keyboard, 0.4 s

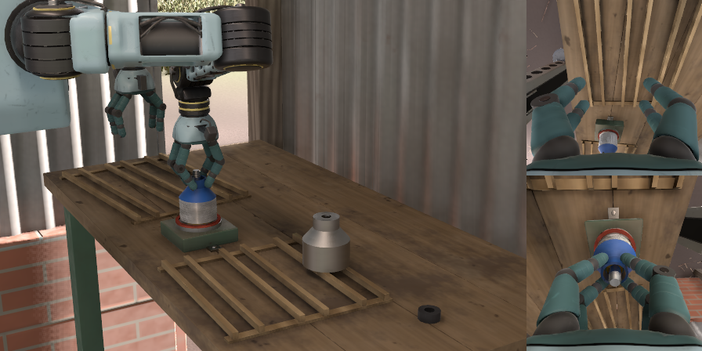R -139 476 1524, -1 100 2, -89 0 -45, 15, tips 19 -15 130, 19 16 131, -19 15 131, -19 -14 131. L -293 429 1780, 1 100 0, 82 0 57, 76, tips 19 46 131, 19 -46 131, -19 -46 131, -19 46 132. Base. Camera 599, -1 29 96, 100 2 0

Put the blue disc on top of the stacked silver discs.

R> d1 r1 z8 thumb 0 -9 1 index 0 12 3 middle 0 12 3 ring 0 -14 3
